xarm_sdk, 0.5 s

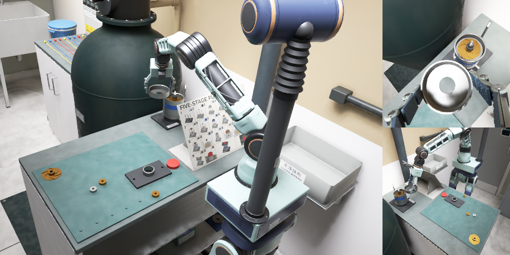R 711 -80 232, 35 -21 -91, -51 -86 0, 99. Base. Camera -459 779 974, 61 -57 -55, -64 -76 8
arm.set_servo_cartesian([711.0, -79.5, 231.7, -180.0, -23.9, -30.4])
arm.set_gripper_position(611)
base.move(0.0, 0.0, 0.0)

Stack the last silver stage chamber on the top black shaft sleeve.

arm.set_servo_cartesian([743.7, -193.8, 238.5, -180.2, -24.4, -38.8])
arm.set_gripper_position(542)
base.move(0.0, -0.2, 0.0)
